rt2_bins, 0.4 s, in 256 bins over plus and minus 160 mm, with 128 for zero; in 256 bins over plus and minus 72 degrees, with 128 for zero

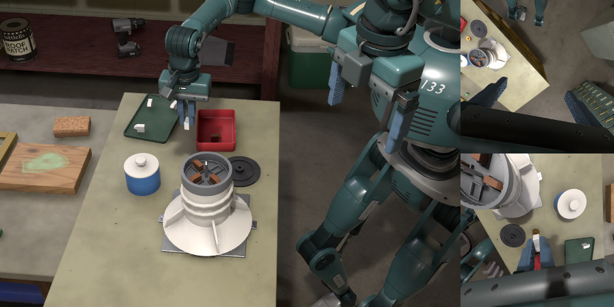R 504 -285 206, 0 0 -100, 77 -64 0, 10. L 463 198 532, 0 0 -100, 0 100 0, 110. Base. Camera 924 593 1002, -38 -62 -68, -86 51 1

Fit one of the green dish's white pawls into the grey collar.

0 129 205 143 128 129 80 254 128 128 128 128 128 128 0 128 128 128
